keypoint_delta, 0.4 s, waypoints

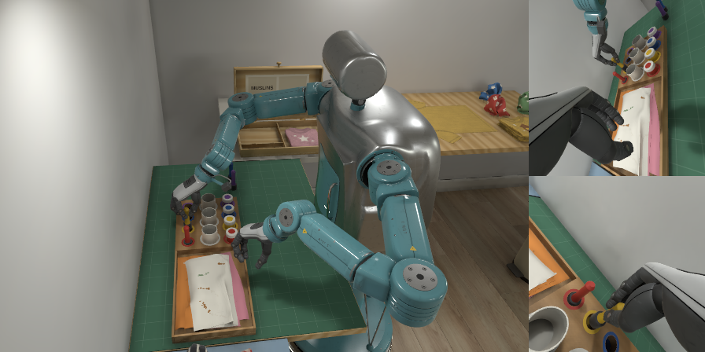R -208 833 932, -5 100 2, -94 -4 -33, 5, tips 15 35 124, 21 52 125, 4 58 125. L -2 769 693, -10 98 -14, 81 0 -59, 30, tips 15 -24 124, 21 -69 125, 4 -69 125. Base. Camera 1696, 2 59 81, 100 -4 0

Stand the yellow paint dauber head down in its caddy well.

R500504500495499499504499502t500507498i500498499m500495498 L500500501495500501502499497t500500500i500501500m500500500 B500500500
